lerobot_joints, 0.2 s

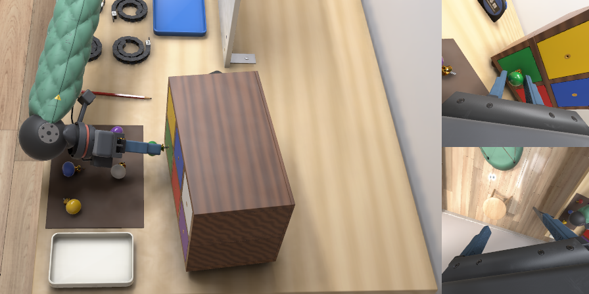R joints 107 27 -85 122 -71 93 -84, 541 48 400, 0 0 -100, 0 100 0, 110. L joints 77 58 -104 102 12 -100 -11, 814 549 72, 44 84 -31, 68 -8 73, 36. Torso joints 677. Camera 1497 42 1222, -42 43 -80, 61 79 10
{"right_j1.pos": 107.2, "right_j2.pos": 27.0, "right_j3.pos": -84.9, "right_j4.pos": 121.8, "right_j5.pos": -70.6, "right_j6.pos": 92.7, "right_j7.pos": -84.1, "right_grip.pos": 100, "left_j1.pos": 76.6, "left_j2.pos": 58.0, "left_j3.pos": -103.6, "left_j4.pos": 101.7, "left_j5.pos": 11.5, "left_j6.pos": -100.3, "left_j7.pos": -11.1, "left_grip.pos": 33, "t1.pos": 677.2}

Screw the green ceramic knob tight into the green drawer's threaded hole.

{"right_j1.pos": 107.2, "right_j2.pos": 27.0, "right_j3.pos": -85.0, "right_j4.pos": 121.8, "right_j5.pos": -70.7, "right_j6.pos": 92.6, "right_j7.pos": -84.1, "right_grip.pos": 100, "left_j1.pos": 70.9, "left_j2.pos": 58.4, "left_j3.pos": -96.2, "left_j4.pos": 101.7, "left_j5.pos": 8.1, "left_j6.pos": -100.9, "left_j7.pos": 15.2, "left_grip.pos": 33, "t1.pos": 677.8}
